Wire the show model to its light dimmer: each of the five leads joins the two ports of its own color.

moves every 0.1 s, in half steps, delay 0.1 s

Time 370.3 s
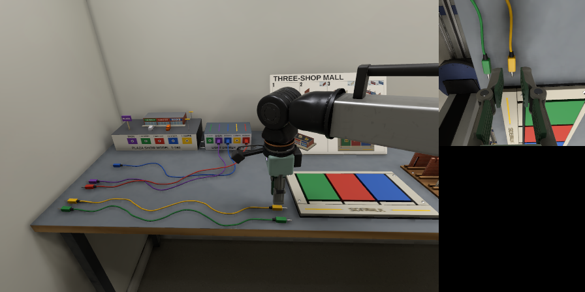C530 R538592350508600500506500600022e551532332

R498552500
R500536500
R500520500
hold
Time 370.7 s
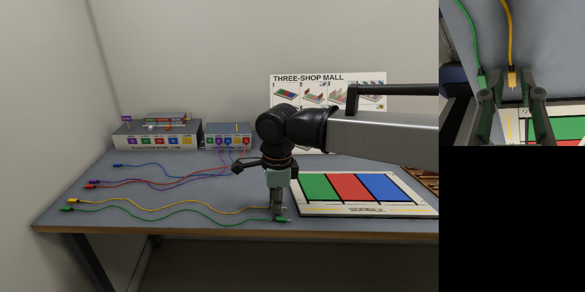C530 R538600350508600500508500600022e551539333

hold
R500502500500500500478
hold
R500500500
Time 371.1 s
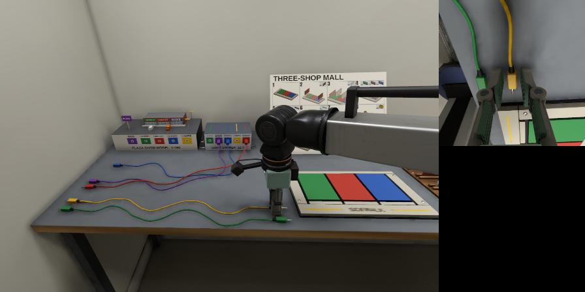C530 R538601350508600500508500600022e551540333

hold
hold
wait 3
R498476508500496500500
R494452518500492500500
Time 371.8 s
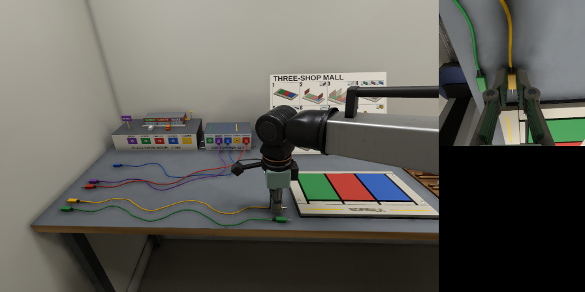C530 R538601350508600500508500600011e551540333

R492434528500478500500
R490430534500466500500
R486436542500456500500
R484446550500452500500
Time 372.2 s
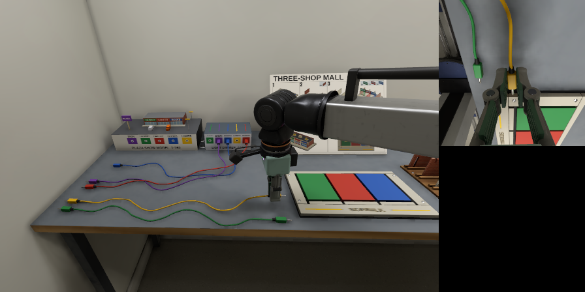C530 R537592353508600500497500600011e550532336

R480462560500450500500
R479474568500450500500
R477486572500450500500
R477494572500450500500
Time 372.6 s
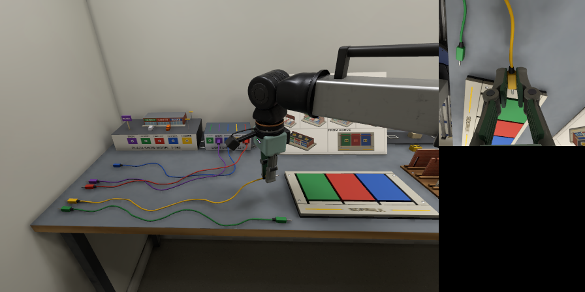C530 R534584363507600502470500595011e547526343

R477498572500450500500
R477500574500450500500
R477500574500452500500
R477500574500452500500
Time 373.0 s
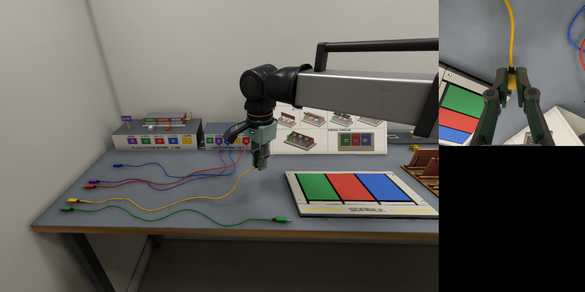C530 R530583375506600504444500583011e543525354

R477500574502450500500
R477500574502450500500
R477500574500450500500
R477500574500450500500
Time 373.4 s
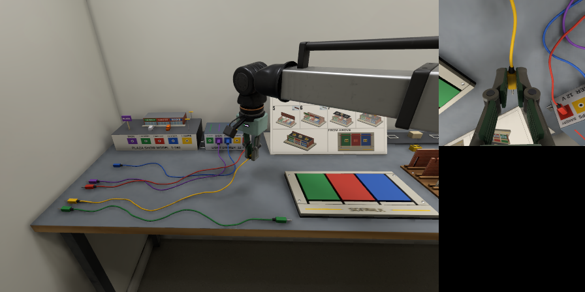C530 R526583387505600506422500563011e539525365

R477500574500450500500
R477500572500450500500
R477502572500452500500
R477504572500452500500
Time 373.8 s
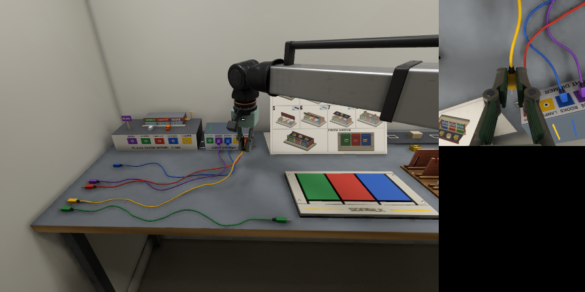C530 R522583400503600507408500538011e536525376

R479514570500454500500
R482524564500458502500
R486536552500470502500
R492540536500482500500
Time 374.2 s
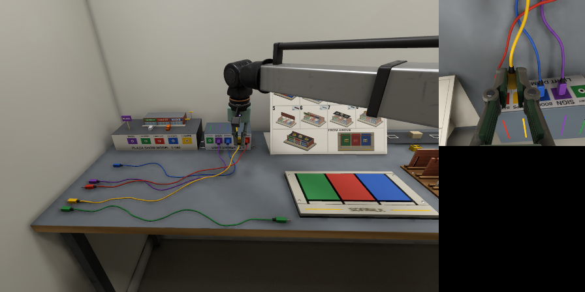C530 R518585411501600507401500512011e533527388

R496532520
R500518510
hold
hold
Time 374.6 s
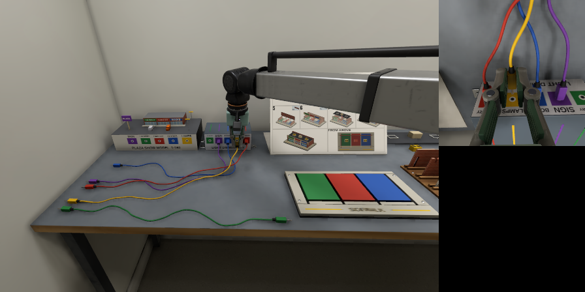C530 R517591416501600507400500504011e532532392

hold
R500500506
R500500512
R500500518
R500500522
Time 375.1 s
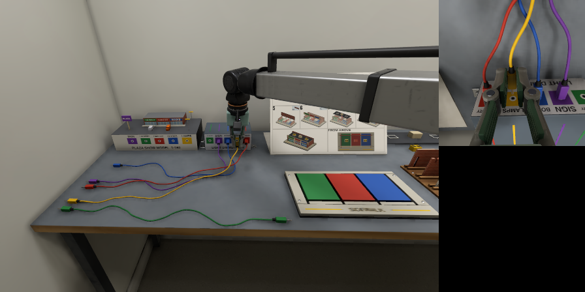C530 R518591417501600507400500505011e532532393

R500500526
R502500530
R502498536
R502498542
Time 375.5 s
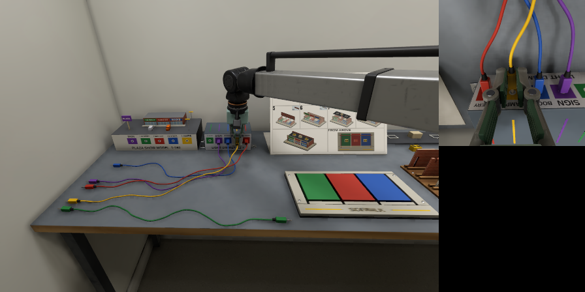C530 R518591421501600507400500505011e532532397

R500498538
R500500528
R498500510
R498500494
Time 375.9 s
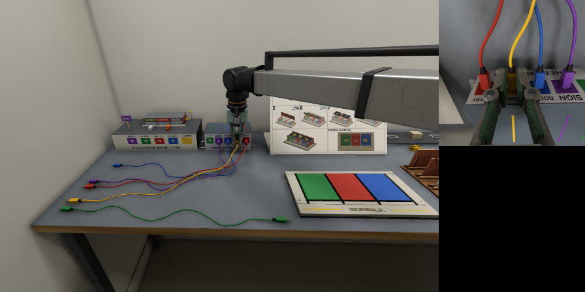C530 R518591423501600505400501504011e532532400

R498500492
hold
R500498494
hold
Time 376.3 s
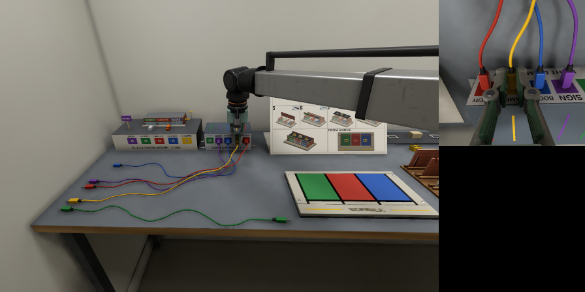C530 R518591423500600507400500504011e533532398

hold
R502498494500500500511
hold
hold
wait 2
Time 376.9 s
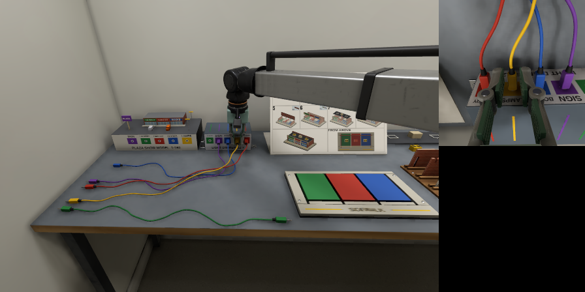C530 R518591422500600508400500504022e533532397

hold
R500488494500502500500
R500466482500504500500
R504450462500512500500
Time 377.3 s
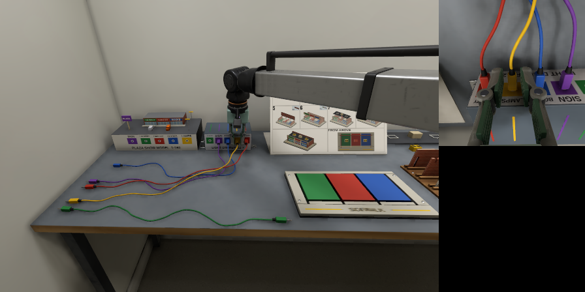C530 R518590422500600508400500505022e533532397

R510448442500526500500
R515462426500538500500
R519476418500546500500
R523488416500550500500
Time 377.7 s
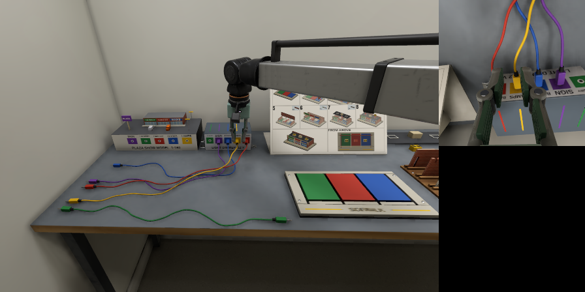C530 R519583413501600508401500517022e534525389

R523496414500550500500
R521500414500550500500
R521500414500550500500
R523500414500550500500
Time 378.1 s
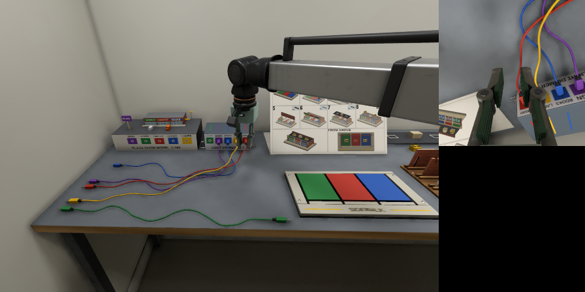C530 R523581399503600507410500544022e537523376

R523500414498548500500
R523500414498548500500
R521500416500548500500
R523500416500550500500
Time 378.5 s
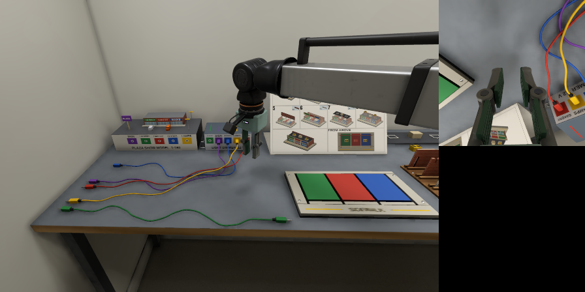C530 R526581385505600506426500567022e540523363

R523500414500550500500
R523500414500550500500
R521500414500550500500
R521500414500550500500
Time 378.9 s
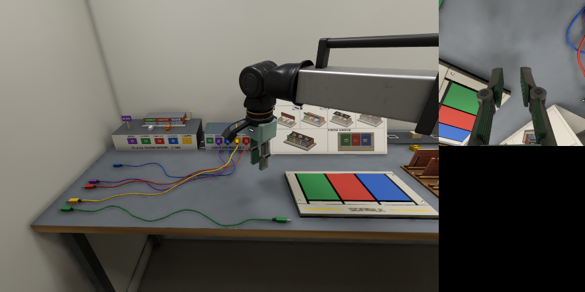C530 R530581370506600504448500586022e544523350

R521500414498548500500
R523504416498548500500
R523510416498550500500
R521520420500548500500
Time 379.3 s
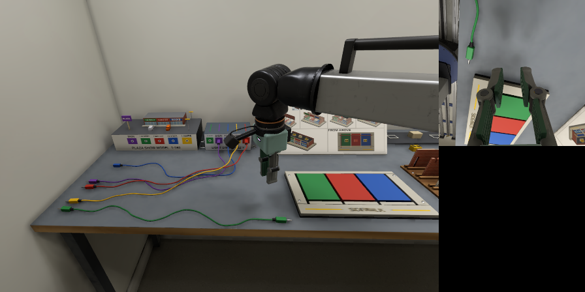C530 R534581356507600502474500597022e547523337

R517530428500544500500
R516540442500536500500
R512544456500526500500
R506538470500516500500
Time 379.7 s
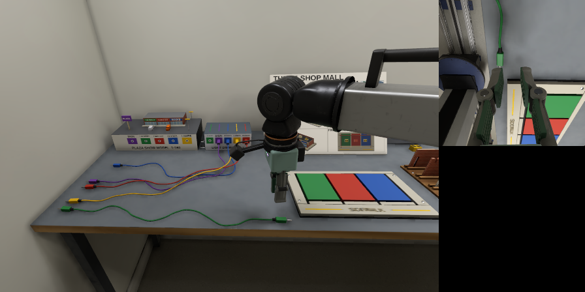C530 R537586344508600500500500600022e551527327

R504524484
hold
hold
hold
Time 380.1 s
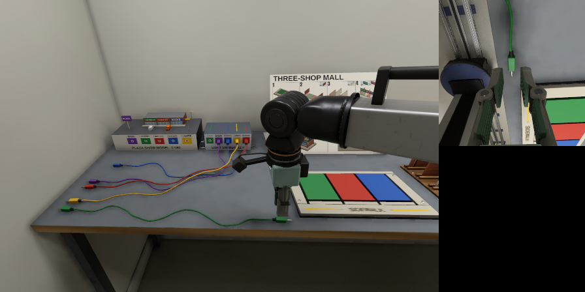C530 R538591340508600500507500600022e552531323

R500520500500502500500
R500542500500504500500
R498554500
R498552500
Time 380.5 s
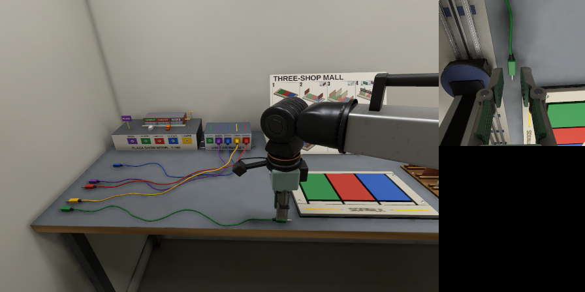C530 R538595340508600500509500600022e552533323

R500536500
R500520500
hold
R500502500
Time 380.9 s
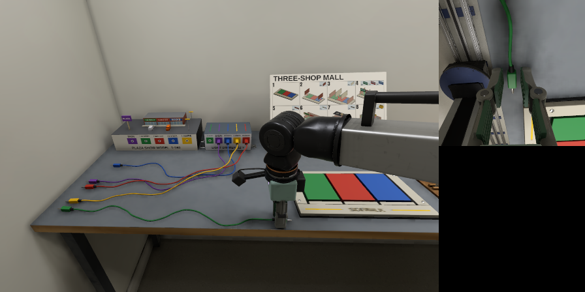C530 R538600340508600500509500600022e552539324

R500500500500500500478
hold
hold
hold
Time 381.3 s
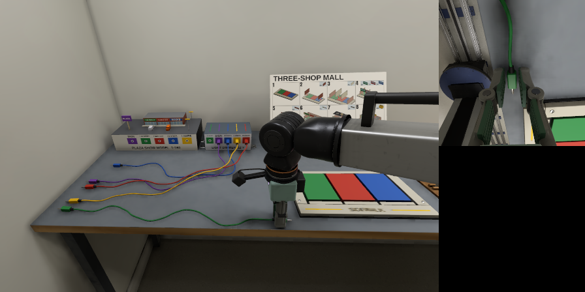C530 R538600340508600500509500600011e552540324

hold
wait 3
R496476508500498500500
R490450518500494500500
R482426530500480500500
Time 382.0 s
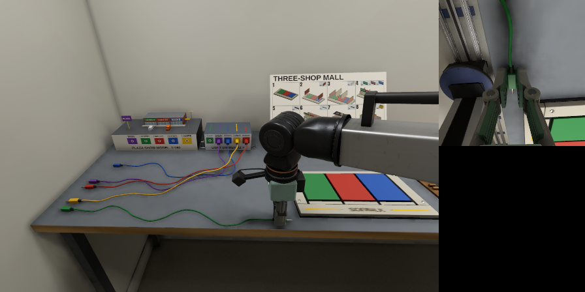C530 R538600340508600500509500600011e552539324

R474418542500466500500
R466428554500454498500
R458446566500450500500
R453468576500450500500
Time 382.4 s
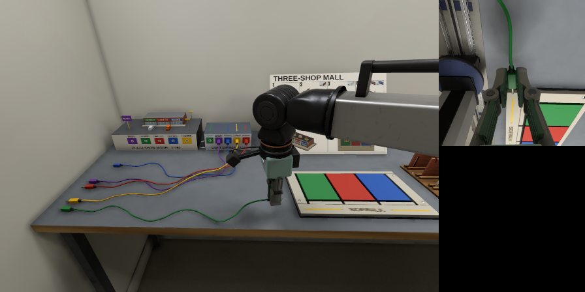C530 R534587346508600501493500600011e548528329

R449484582500450500500
R449494584500450500500
R449500584500448500500
R449500584500448500500
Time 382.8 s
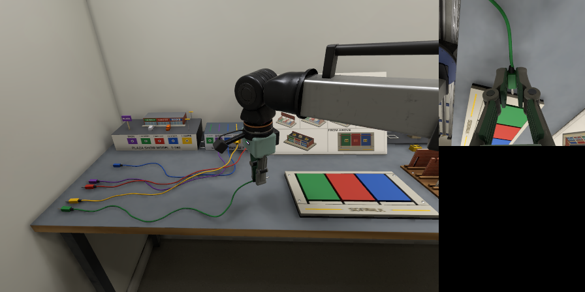C530 R526583359507600503465500593011e540525341

R447500584500450500500
R447500584502450500500
R447500584502450500500
R447500584500450500500
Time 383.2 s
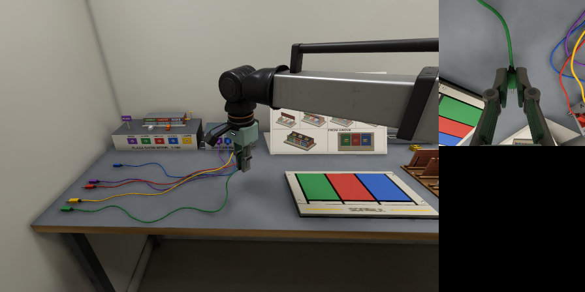C530 R517583374506600505439500579011e531525353

R447500584500450500500
R447500586500450500500
R449500584500448502500
R449498584500448502500
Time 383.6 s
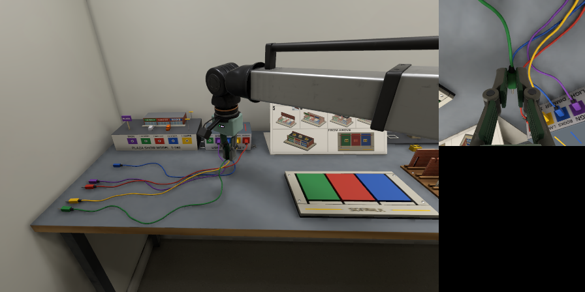C530 R508583388505600506419500558011e523525366

R447500584500448500500
R447500584502450500500
R447504584502450500500
R451512582500454500500
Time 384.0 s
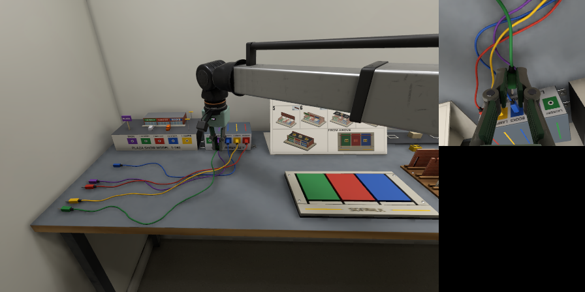C530 R500583402503600507405500531011e515525380

R457524576500458500500
R468538560500472500500
R482542540500484500500
R492532520
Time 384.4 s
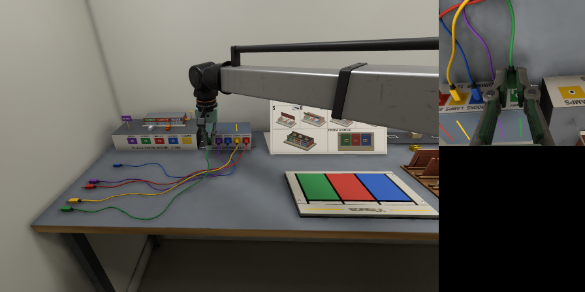C530 R492586415501600508400500507011e509528392

R498518508
hold
hold
hold
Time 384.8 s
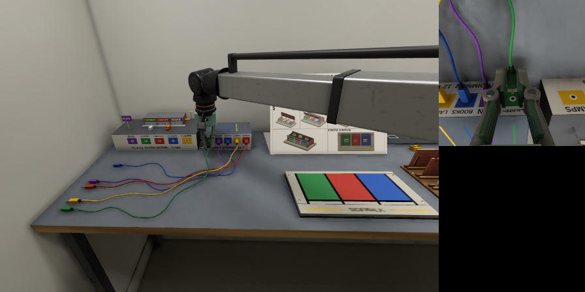C530 R491591418501600508400500505011e508532395

R500500508
R500500514
R502502520
R502500522
R502500526
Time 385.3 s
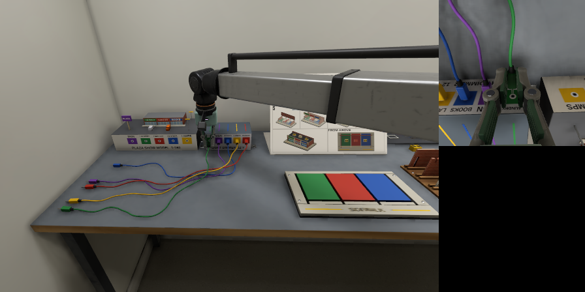C530 R491591419501600508400500505011e508532396

R500500530
R502500538
R502500542
R502500538
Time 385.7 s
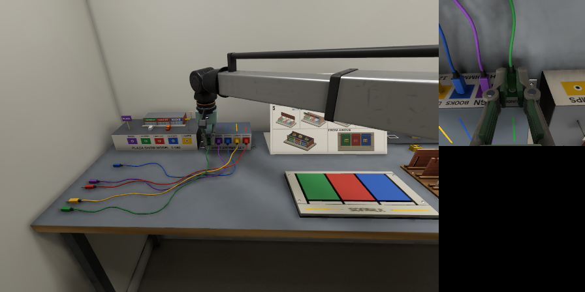C530 R492591423501600507400500505011e508532400

R500500526
R498500510
R498500496
R498500492
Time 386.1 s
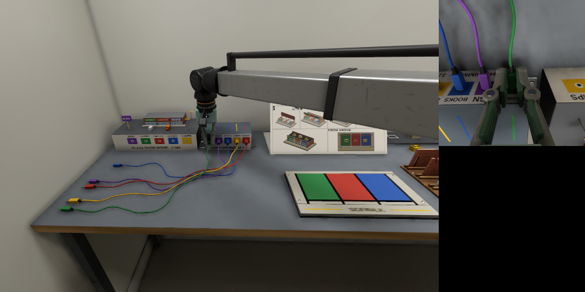C530 R492591424501600506400501505011e507532402

R500500494
hold
R502500496500500500500
hold
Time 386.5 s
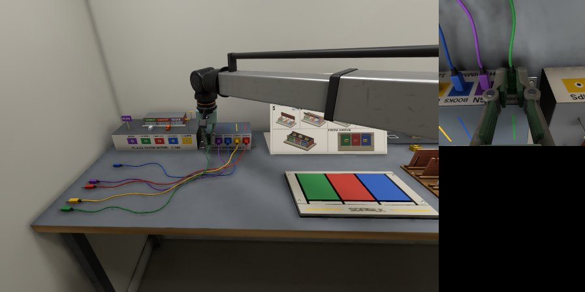C530 R492591424500600508400500505011e508532400

hold
R502500496498500500511
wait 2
R500500496500500500500
hold
